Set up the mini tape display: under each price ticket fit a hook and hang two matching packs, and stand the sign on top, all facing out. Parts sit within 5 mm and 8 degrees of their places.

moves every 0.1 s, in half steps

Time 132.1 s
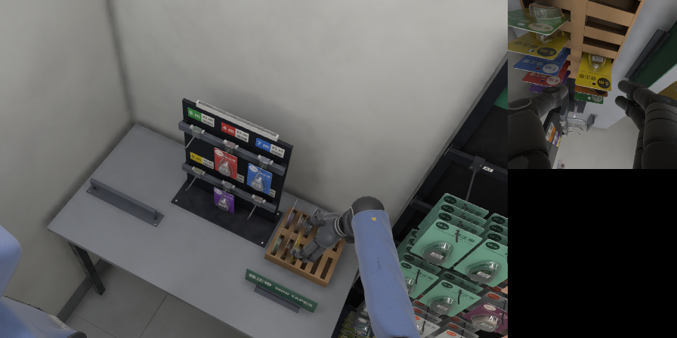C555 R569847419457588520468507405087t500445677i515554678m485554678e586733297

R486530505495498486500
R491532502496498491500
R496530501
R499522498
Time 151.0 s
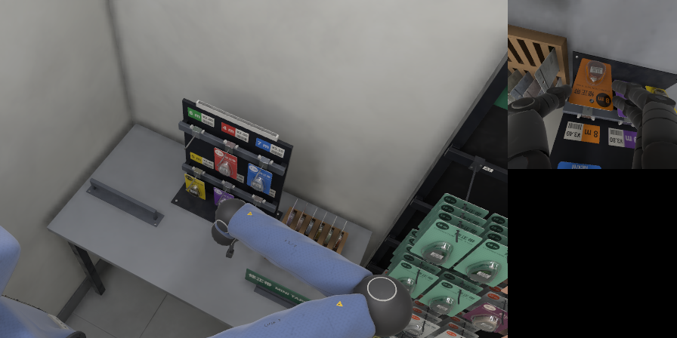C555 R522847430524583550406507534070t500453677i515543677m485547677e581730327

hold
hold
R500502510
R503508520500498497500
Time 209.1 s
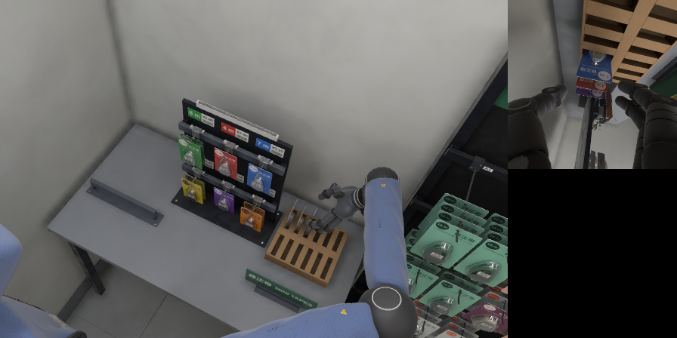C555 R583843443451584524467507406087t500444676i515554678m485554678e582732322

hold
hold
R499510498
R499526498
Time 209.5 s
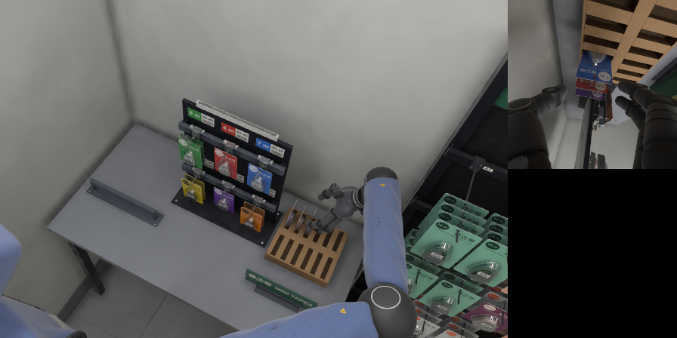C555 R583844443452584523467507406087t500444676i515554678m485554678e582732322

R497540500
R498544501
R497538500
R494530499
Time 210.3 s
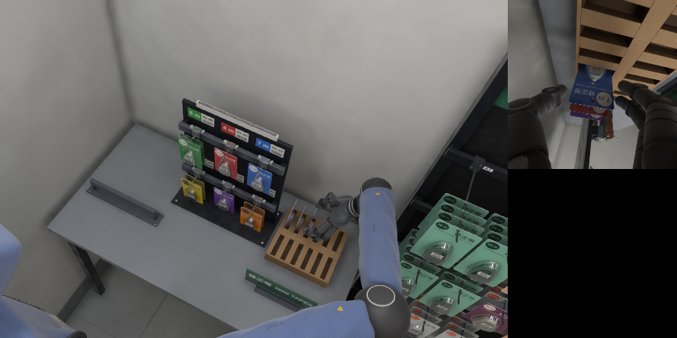C555 R583857443452584523467507406087t500444676i515554678m485554678e582739325

hold
hold
R496498498
R496496498
R499494498
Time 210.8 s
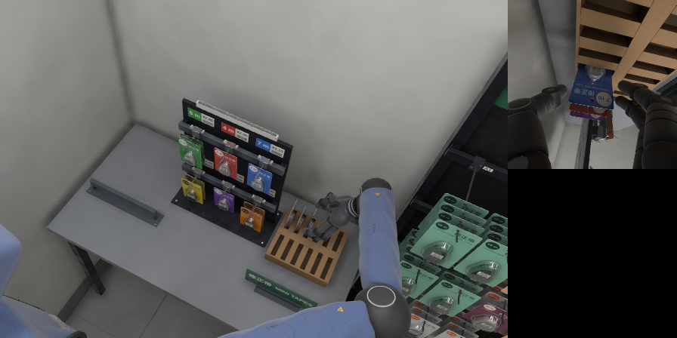C555 R583857443452584523467507406087t500444676i515554678m485554678e583739325

R499494498500498500500t500504500i500495500m500496500
Rt500505500m500495500
Rt500505500i500495500m500495500
Rt500505500i500495499m500495500
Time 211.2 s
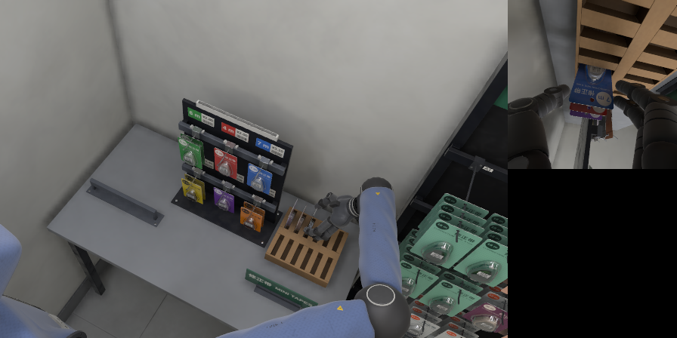C555 R583857443451584523468507406078t500449677i515549678m485549678e582739325

Rt500505498i500495498m500495498
Rt500504500i500497501m500497500
Ri500498501m500497500
Rt500505500i500497500m500495500
hold
Rm500495499
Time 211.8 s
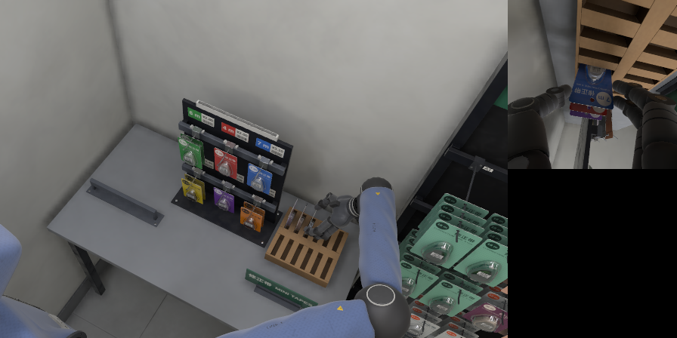C555 R583857443451584523468507406070t500453676i515543677m485547678e582739325

Ri500499499
R499494498
R499484498
R497472500
R496458498
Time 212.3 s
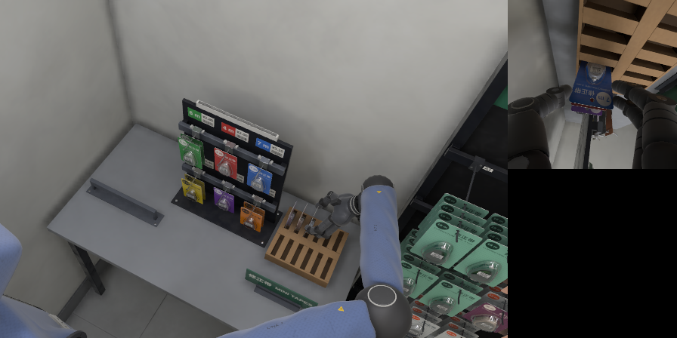C555 R583853443451584523468507406069t500453676i515542676m485547677e582737325

R496446498
R497438500
R496436498
R492426489500506500500
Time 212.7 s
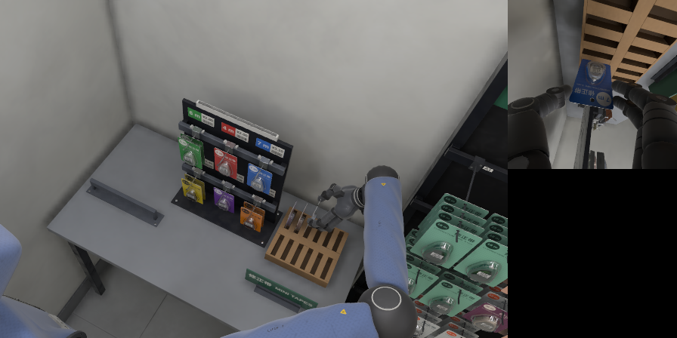C555 R583840443452584524467507406069t500453676i515542676m485547677e582732322

R486416475500512500500e508470447
R476412458500522500500e512476416
R465416449500530500500
R457432455498534501500
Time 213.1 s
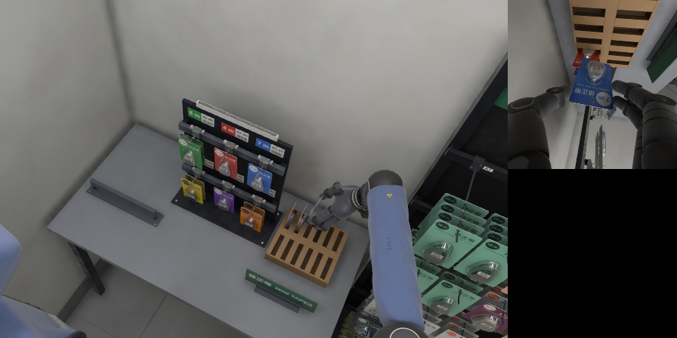C555 R579824435457585531453508412069t500453676i515542676m485547677e585727302

R450446467500536503500
R446458481501536502500
R445464483501534502500
R444462485501536502500
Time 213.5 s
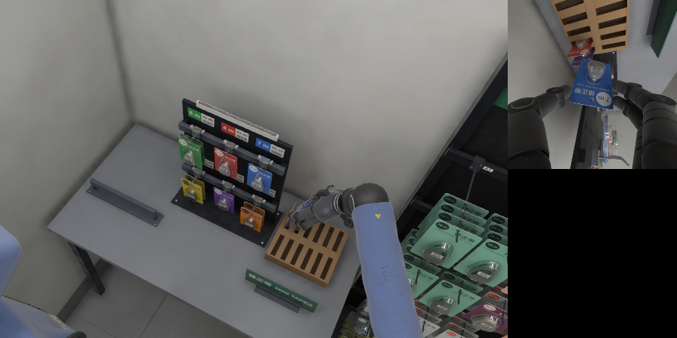C555 R567813430468584543428508431069t500453676i515542676m485547677e586730284

R439462485501536502500
R429458485501536502500e497498465
R425458486500534503500
R422456489500536503500
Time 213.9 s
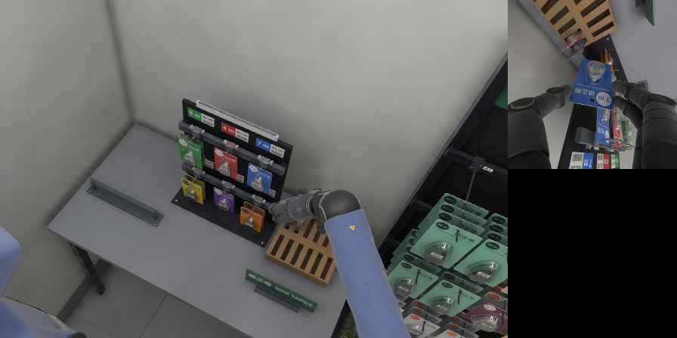C555 R552805427481584551411508454069t500453676i515542676m485547677e586729276

R423458490500536500500
R420458490500536500500
R421458491501536502500e495468526
R428464491498536501500e495458536
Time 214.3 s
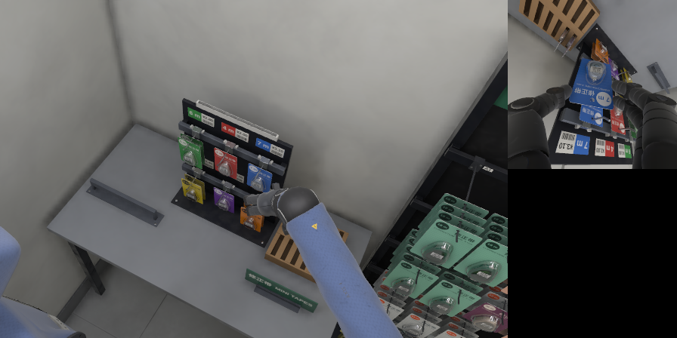C555 R536796425496583555402508481069t500453676i515542676m485547677e585724280

R432464493498536501500e493454548
R439470495500536500500e490454557
R448472497500536500500e485448564
R458478497500536500500
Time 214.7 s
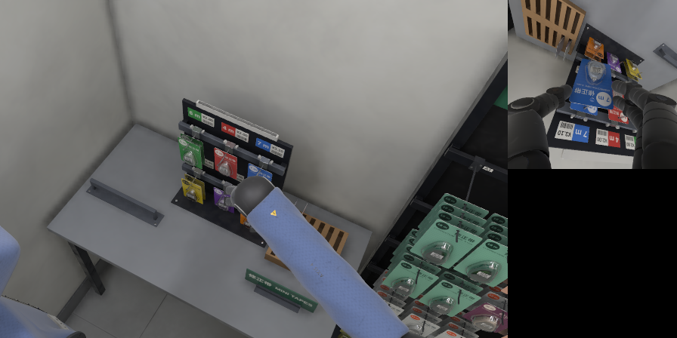C555 R524790424511583555401507509069t500453676i515542676m485547677e582712293

R466482498500536500500
R477488500500534500500e473440560
R489494506500528500500e469434546
R498502514499518498500
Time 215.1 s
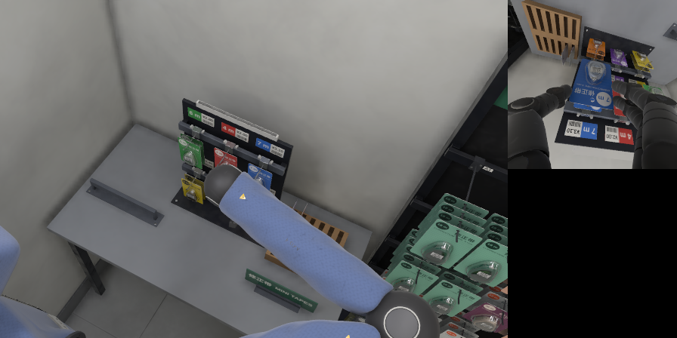C555 R521788425523583551405507531069t500453676i515542676m485547677e576698307

R504508522499508498500
R504508519
R503502510
R497498502500500500500
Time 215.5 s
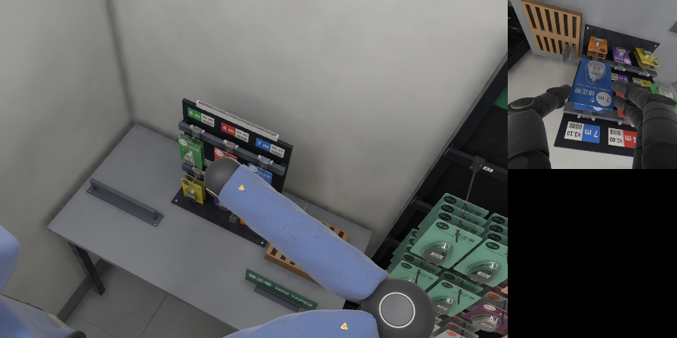C555 R522790429524583550406507533069t500453676i515542676m485547677e575697312

hold
R496498501
hold
hold
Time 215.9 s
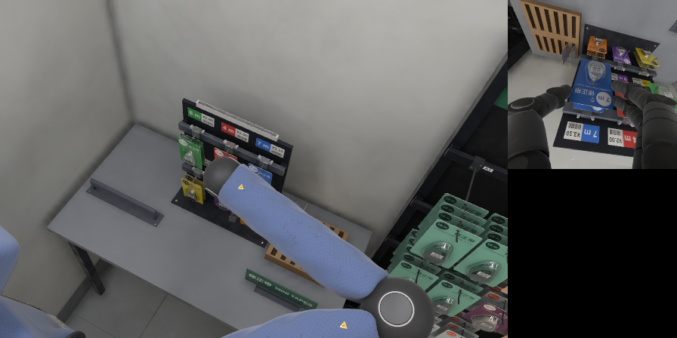C555 R522790429524583550406507533069t500453676i515542676m485547677e575697312

hold
R500500510
R503504520497500500500
R505506524
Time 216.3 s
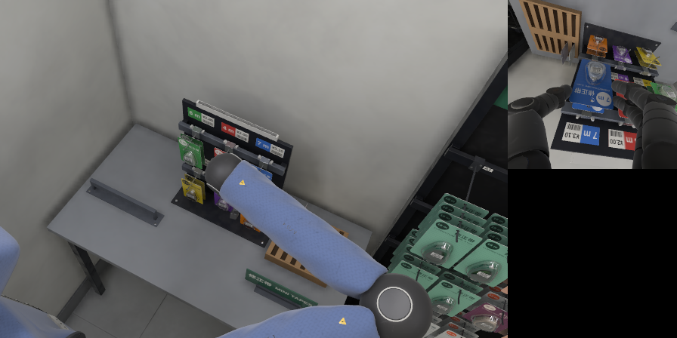C555 R523791432524584549406507533069t500453676i515542676m485547677e575697314

R507506522497498500500
R507506520e504508502
R506506518
R507504520
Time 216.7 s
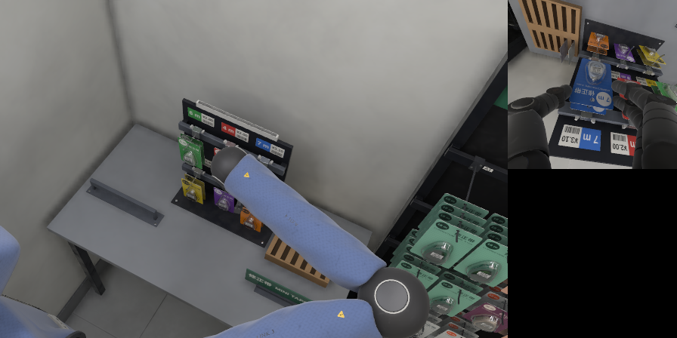C555 R525794437523584548406508532069t500453676i515542676m485547677e574698317

R508504521
R508500524
R508498521t500502500m500496500
R504496512t500501500m500499500
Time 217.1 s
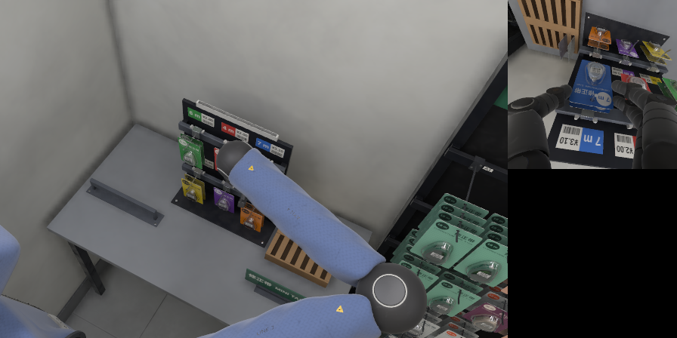C555 R527794441523584548406508532070t500453676i515542676m485547677e574700320

Rt500499501i500501502m500501501
Rt500498500i500502502m500502500
Rt500497500i500504501m500503500
Rt500496500i500504501m500504500
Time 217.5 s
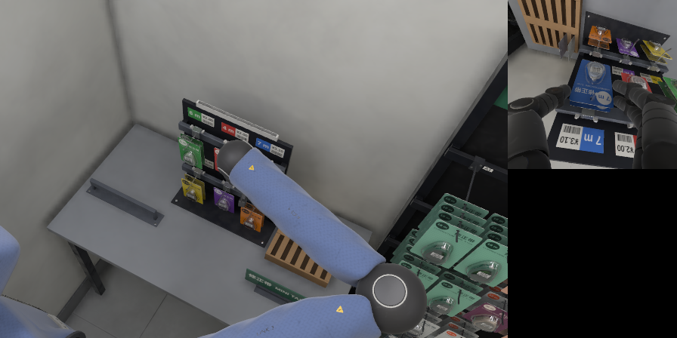C555 R528794442523584548406508532074t500451676i515544678m485550678e574700320

Rt500495500i500507500m500504500
Ri500506500
Ri500505500m500501500
hold
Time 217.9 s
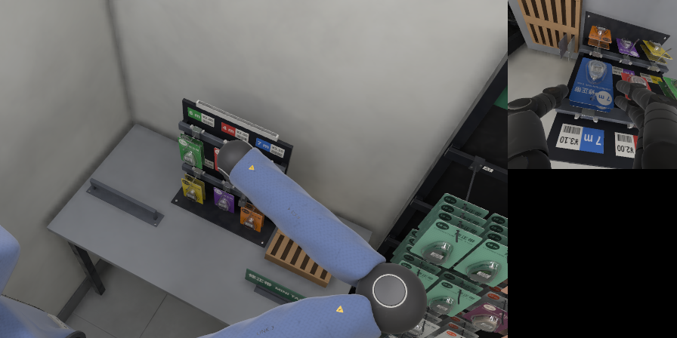C555 R528794442523584548406508532084t500446676i515552678m485553678e574700320

hold
Ri500501500
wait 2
R489494486
R483492470t500499500i500502500m500501500
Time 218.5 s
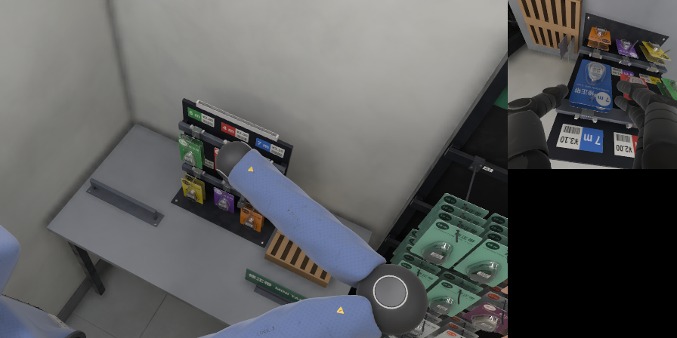C555 R526794440523584549406508532084t500446676i515553678m485553678e574700319

R484492462500492500500e513508458
R491496462500480500500t500499500e521522437
R503504470500472500500e529542426
R512512483500466500500e533556420
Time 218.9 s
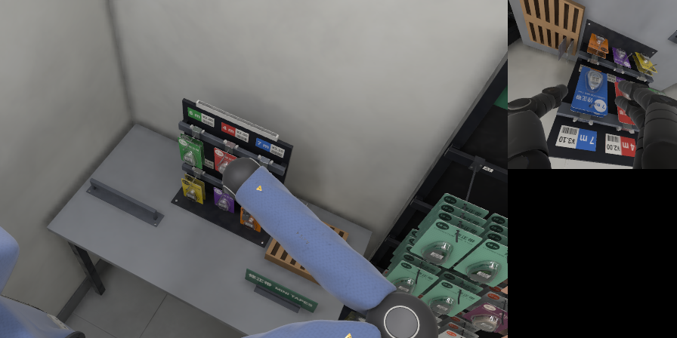C555 R526794433516584552402508517086t500445676i515554678m485554678e578703308

R517516492500464503500e528558424
R518514494500464503500
R520514493500464500500
R520514493502464499500
